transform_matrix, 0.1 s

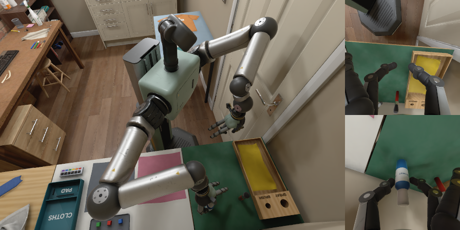R 454 -370 74, 37 -8 -92, 21 98 0, 31, tips 0 -25 145, 23 102 129, 0 23 147, -23 103 129. L 401 -14 152, 0 0 -100, 79 62 0, 24, tips 0 22 145, 23 -102 129, 0 -20 146, -23 -102 129. Base. Camera 401 -512 917, -34 47 -81, 85 52 -6
right matrix: -0.904 0.210 0.374 0.454 0.195 0.978 -0.078 -0.370 -0.382 0.003 -0.924 0.074; gripper: 0.031; thumb: 0.000 -0.025 0.145; index: 0.023 0.102 0.129; middle: 0.000 0.023 0.147; ring: -0.023 0.103 0.129
left matrix: -0.616 0.788 -0.005 0.401 0.788 0.616 0.001 -0.014 0.004 -0.003 -1.000 0.152; gripper: 0.024; thumb: 0.000 0.022 0.145; index: 0.023 -0.102 0.129; middle: 0.000 -0.020 0.146; ring: -0.023 -0.102 0.129
base: 0.000 0.000 0.000

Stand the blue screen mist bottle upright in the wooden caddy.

right gripper: 0.013; thumb: 0.000 -0.014 0.141; index: 0.023 0.100 0.131; middle: 0.000 0.006 0.140; ring: -0.023 0.101 0.130
